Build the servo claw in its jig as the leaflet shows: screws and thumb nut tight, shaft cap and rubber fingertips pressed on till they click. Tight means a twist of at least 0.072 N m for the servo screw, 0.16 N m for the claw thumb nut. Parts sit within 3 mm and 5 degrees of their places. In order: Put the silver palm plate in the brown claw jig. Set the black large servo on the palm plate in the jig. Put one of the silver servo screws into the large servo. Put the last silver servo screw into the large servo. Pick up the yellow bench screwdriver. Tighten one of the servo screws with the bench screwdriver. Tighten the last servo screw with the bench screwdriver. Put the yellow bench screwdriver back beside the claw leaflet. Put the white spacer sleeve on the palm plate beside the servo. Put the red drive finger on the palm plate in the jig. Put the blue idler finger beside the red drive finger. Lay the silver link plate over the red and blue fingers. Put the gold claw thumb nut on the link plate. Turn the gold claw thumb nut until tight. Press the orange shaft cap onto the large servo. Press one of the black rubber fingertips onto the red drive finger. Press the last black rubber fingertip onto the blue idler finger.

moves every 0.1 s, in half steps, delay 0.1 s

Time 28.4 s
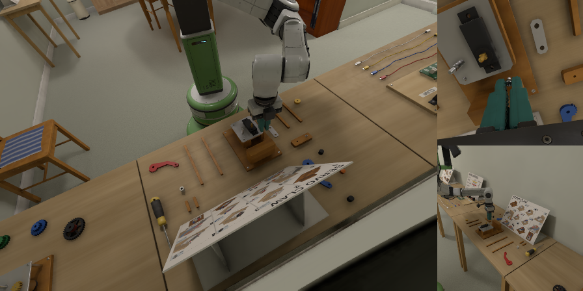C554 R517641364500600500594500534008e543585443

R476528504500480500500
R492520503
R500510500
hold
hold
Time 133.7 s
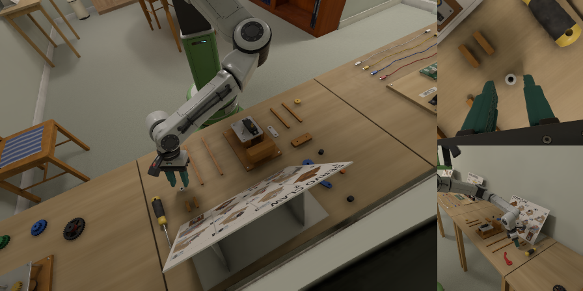C554 R443658321498594467400500509036e511575381

R499526491498500501500
R498516494
hold
hold
R500498500500500500464
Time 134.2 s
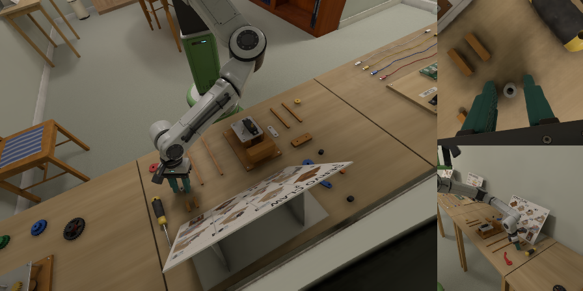C554 R443663319497594466400500509036e509577381

hold
hold
hold
hold
hold
hold
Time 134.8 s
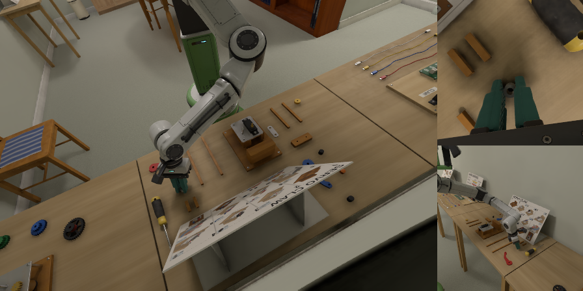C554 R443663319497594466400500509015e509577381

hold
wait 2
R509470506500498500500
R520442516500496500500
R544434533500490500500
R563446552503484501500
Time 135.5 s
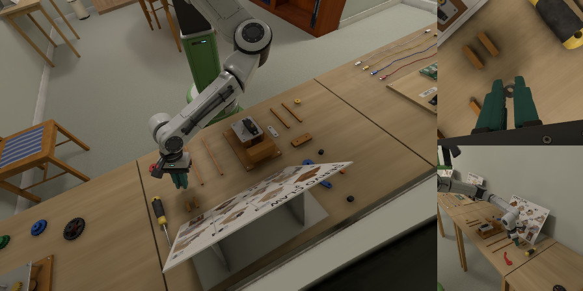C554 R448653323498594466400500505015e516572384

R578456564503480501500
R582464566502478499500
R585468566502478499500
R585468566502480499500
R584468569502480499500
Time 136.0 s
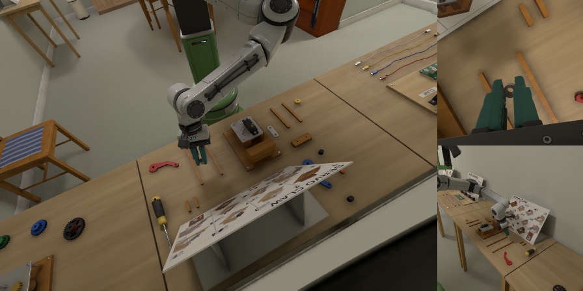C554 R469643340504594467401500486015e535566401

R584468569502478499500
R585468566500478500500
R585468566500478500500
R582470566500480500500
R578476564500480500500
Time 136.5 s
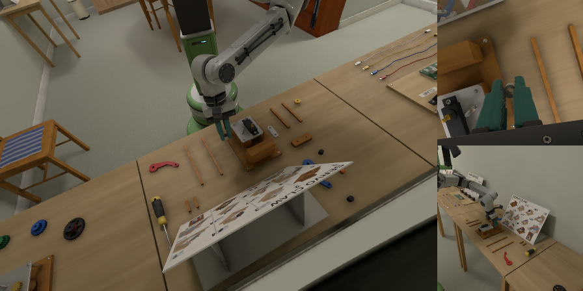C554 R491635357511594468405500468015e549558424

R567494554500484500500
R549512542502488499500
R527520523502492499500
R510518508
R500512500
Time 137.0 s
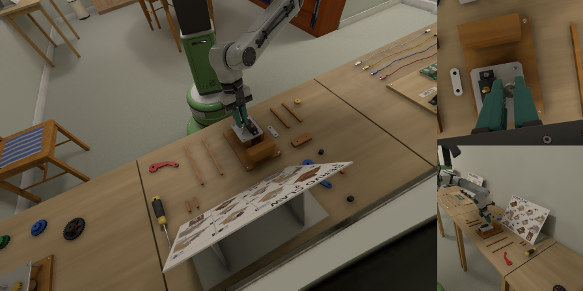C554 R502637366514594470409500458015e552556438

hold
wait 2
R501500502
R501504502
R501512502497500499500
R500518500
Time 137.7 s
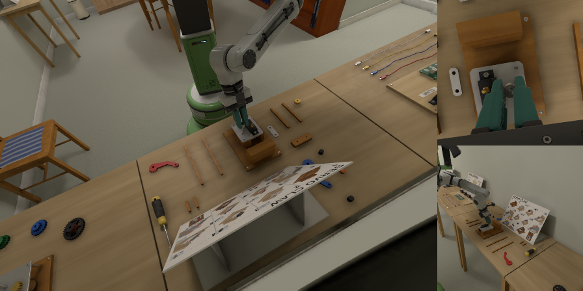C554 R502638366514594470409500458015e552557438

R500516500
R500510500
R500504500
hold
hold
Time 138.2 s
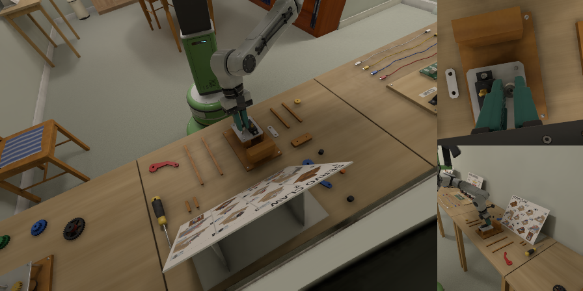C554 R502641366514594469409500458015e552559438

R498500501503500501500
R498502501
R500510500
R498518501
R498528501
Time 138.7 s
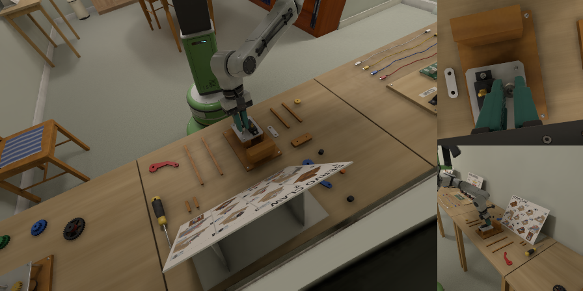C554 R502642367514594469409500458015e551560438

R500540500
R500528500
R500516500
hold
hold
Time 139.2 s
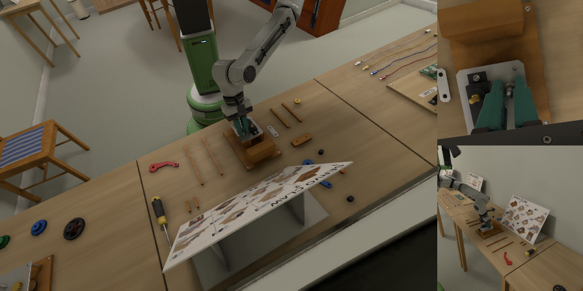C554 R502649366514594470409500458015e550563437

R500500500500500500515
R500500500500500500511
hold
hold
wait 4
R497466499
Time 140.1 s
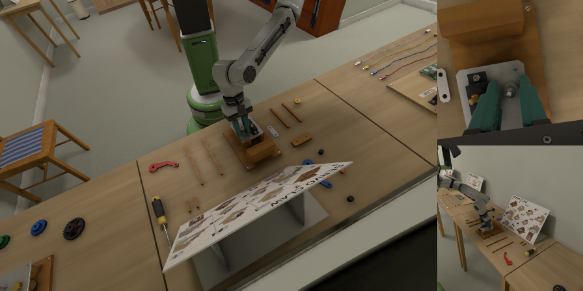C554 R502649366514594470409500458026e550563437

R492436498501498502500
R461438492502484506500
R424460483503468512516
R399486478505458516500
R394504477507454517500
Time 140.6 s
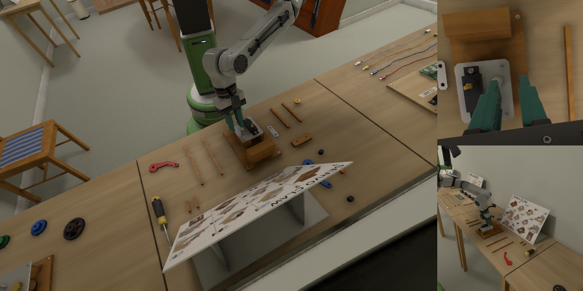C554 R491637364512596473417495445026e547565426

R393512475507452517500
R391514476505452516500
R391514476507454514500
R391514476506454513500
R393514475508452512500
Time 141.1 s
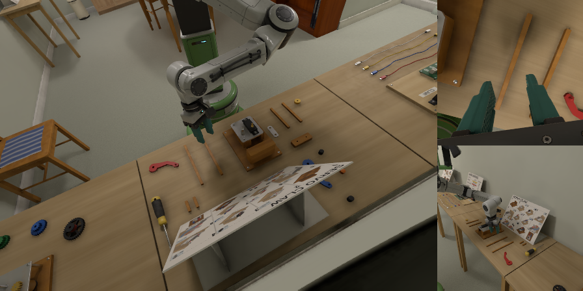C554 R463640358507598484449490415042e529584405

R391514476508452512500
R394514477508452512500
R394514477508452509500
R396518477508454509500
R402522478507456507500
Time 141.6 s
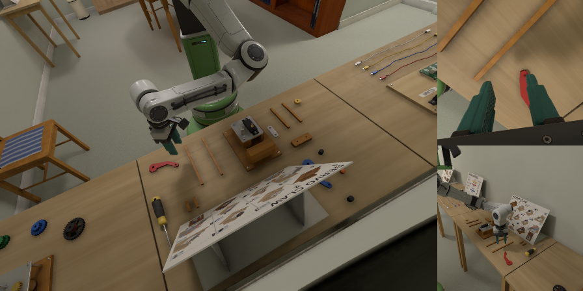C554 R434644352503600495491495400042e503596391

R421530482506464506500
R442536488505476504500
R470532494502488503500
R491522497
R501510497
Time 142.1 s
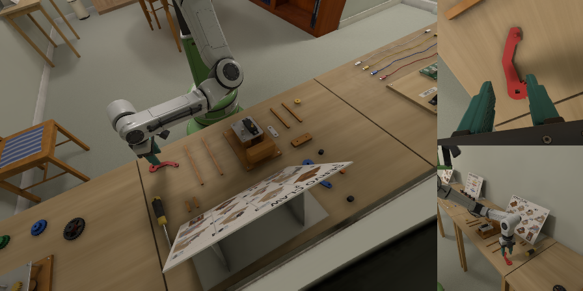C554 R418652349500600501515501401042e491601388

hold
R500500500
hold
R501502502
R501520502
R503538501
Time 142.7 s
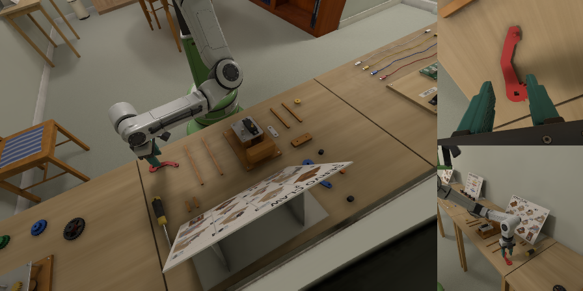C554 R419654348499600500515500401042e491602389

R503544501
R500538500
R500528500
R500518500
hold
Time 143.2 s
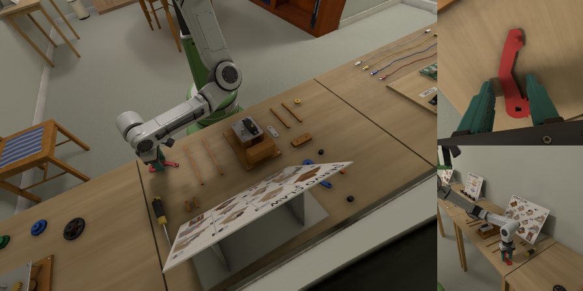C554 R419664348500600500515500401042e490605392

hold
R500498500499498498460
R500500500499498498460
R500500500500500500460
hold
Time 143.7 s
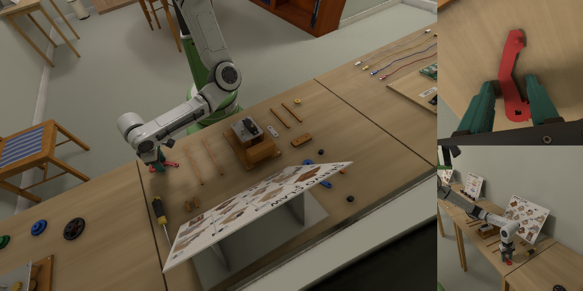C554 R419664348500600500516500401042e490605392

hold
R498498501500500500465
hold
hold
hold
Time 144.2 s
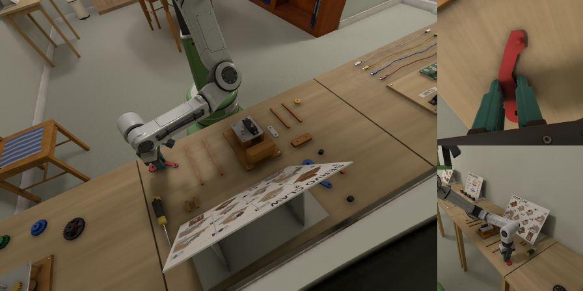C554 R419664348500600500515500401019e490605392

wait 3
R511470502500504500500
R527444504500510500500
R556440509500520500500
R584452514502530499500e577472519
R600462518502534499500e589468530
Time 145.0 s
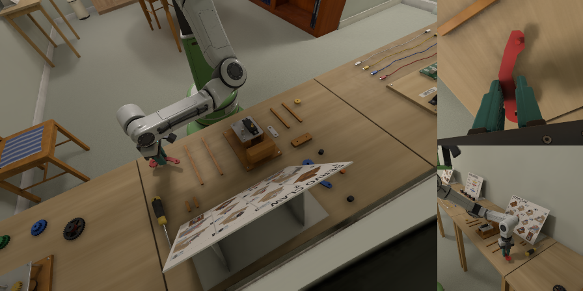C554 R427654350500600499505499400019e501601393

R605470517502538499500
R606476519500538500500
R608476518500538500500
R606476519502538499500
R605476517502538499500
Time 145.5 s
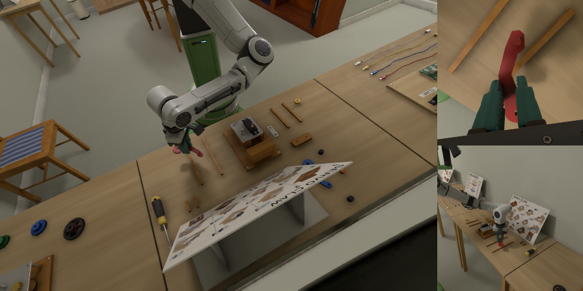C554 R455647354500600499471499404019e523592406

R606476516500538500500
R608474518500538500500
R606474519500538500500
R605476517500538500500
R605476517502538499500
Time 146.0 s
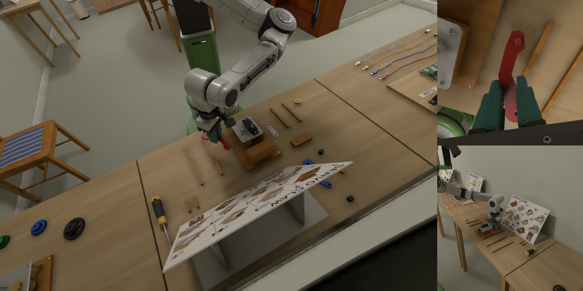C554 R483640359500600499440499420019e540580422

R605476517502538499500
R603478518500538500500
R600486518500536500500
R584502514500530500500
R562516510500522500500
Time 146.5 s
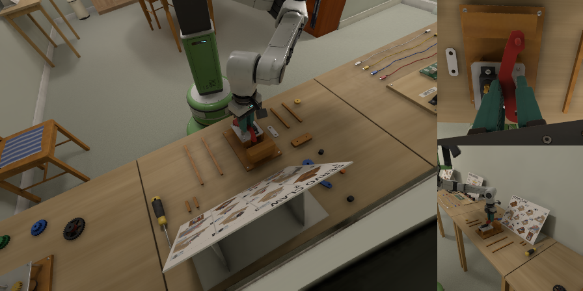C554 R510636363500600500417500445019e548570437

R535522506500512500500
R511518502
R500510500
hold
R500500500
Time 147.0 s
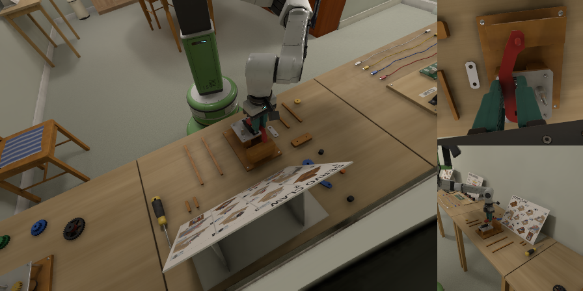C554 R516640364500600500413500451019e548571440

hold
hold
R500502500500498500500
R499506498500496500500
R499516498
R500526500
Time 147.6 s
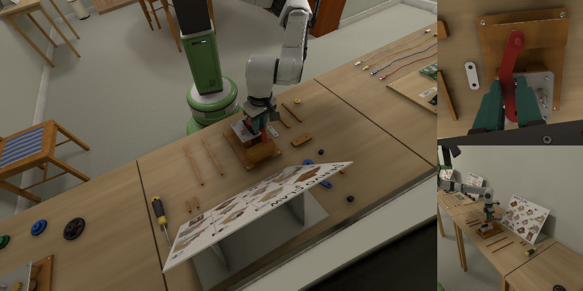C554 R516642364500600500414500449019e548572440

R500528500
R500522500
R500512500
hold
hold
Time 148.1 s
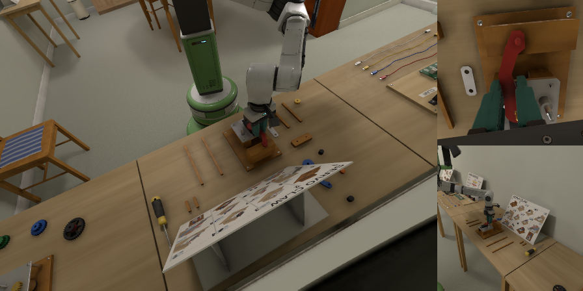C554 R516646364500600500414500450019e547574440

R498500501500500500515
R498500501500500500511
hold
hold
hold
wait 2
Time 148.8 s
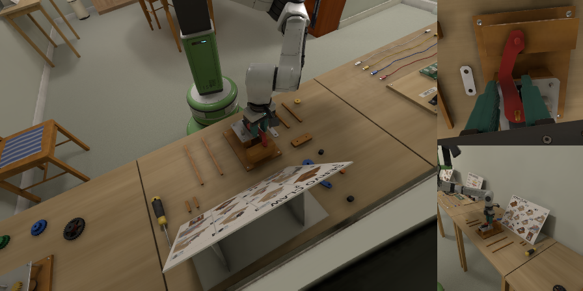C554 R516646364500600500414500450030e547575440

hold
R500478500e506482498
R500460500
R502456499
R500464500
R500474500
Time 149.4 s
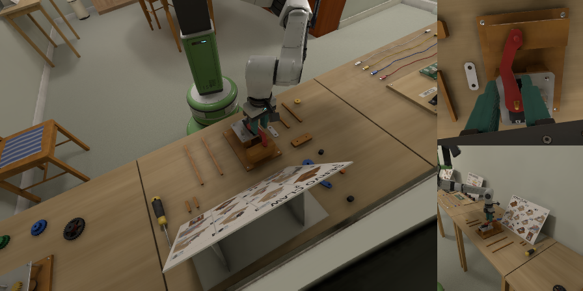C554 R516639364500600500414500450030e549570439

R500486500
R500494500
hold
hold
hold
B500506500
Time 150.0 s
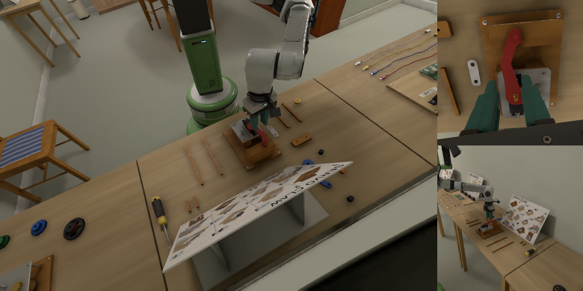C554 R516636364500600500414500450030e549569439

B500515500
B499525500
B499534499
B498540499
B498544500
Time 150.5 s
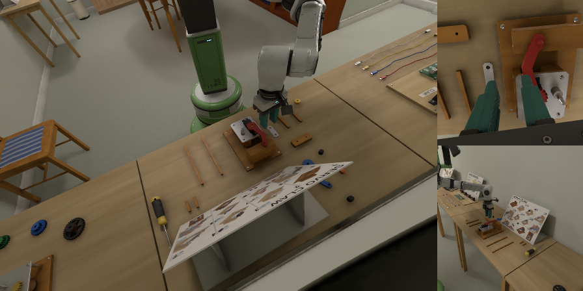C554 R529636365500600500414500450030e564569441

B498546499
B498546499
B499543500
B499536500
B499527499
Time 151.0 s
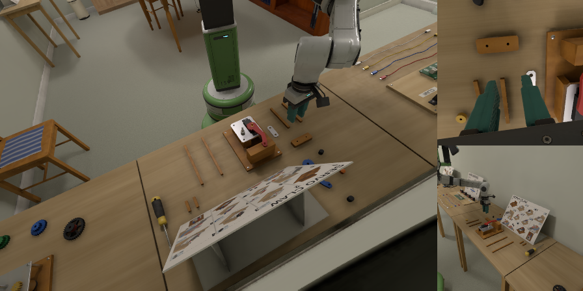C554 R552636369500600500414500450030e586569445

B499518500
hold
hold
hold
hold
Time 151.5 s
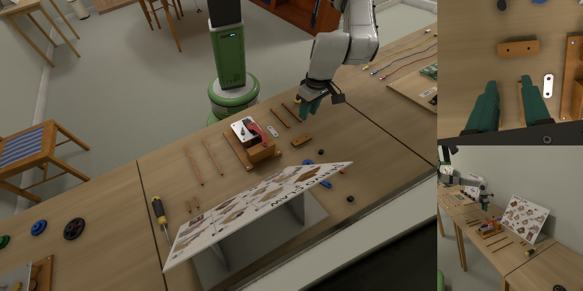C554 R558636370500600500413500450030e591569445

hold
hold
hold
R499512469493504497512
R499528436484508494500
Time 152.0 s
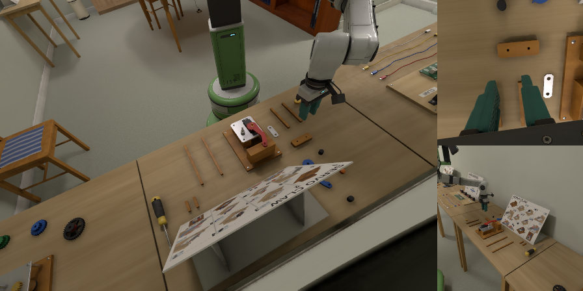C554 R558637368500600498413499451030e591569444

R499538412477510491500
R500542402475512488500
R500544395474512486500
R498542396474512486500
R500536409475510488500
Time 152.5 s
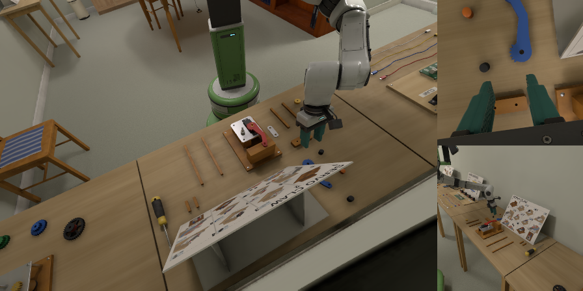C554 R558648342509597477408499460042e585576430

R499530426479508490500
R500518452486506493500
R498510472
R501504487496502498500
hold
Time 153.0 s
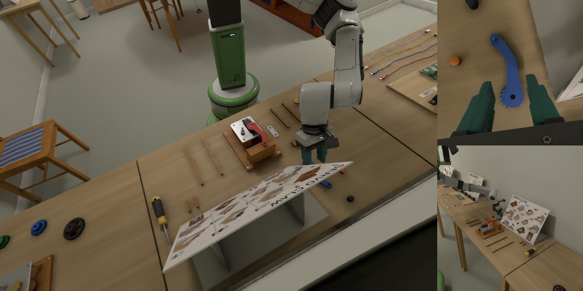C554 R557653330513594467407500464042e581579424

hold
hold
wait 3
R501500502
hold
hold
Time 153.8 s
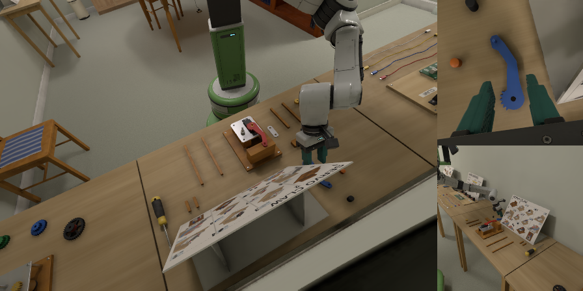C554 R558653331513593466406500465042e581579425

hold
R500516493
R502534484
R501540483
R503534486
R503522491
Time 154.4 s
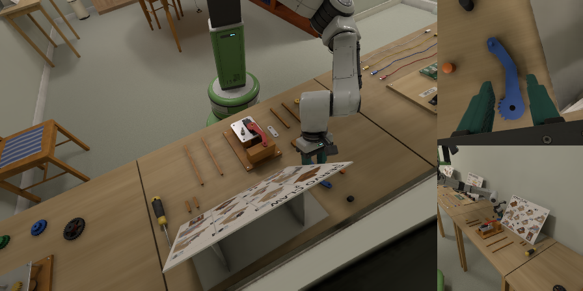C554 R558660328513593467406500465042e578582422

R502514496
R501506497
hold
hold
R501498502500500500460
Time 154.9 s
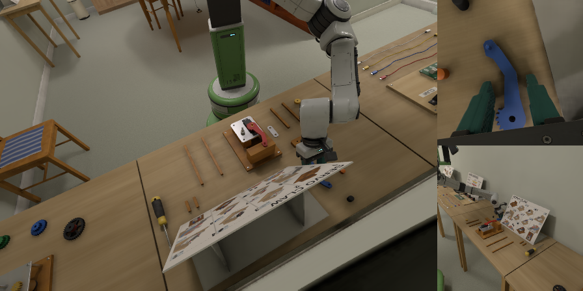C554 R558663327513593466406500465042e577583421

R501498502500500500460
R500500500500500500460
hold
R500500500500500500462
hold
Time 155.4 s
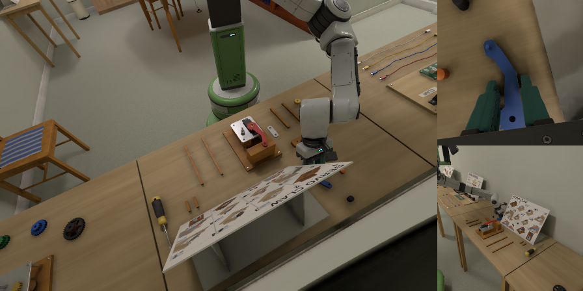C554 R558663327513593466406500465020e577583421

hold
hold
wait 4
R498466501
R497430502
R491406508e528452506
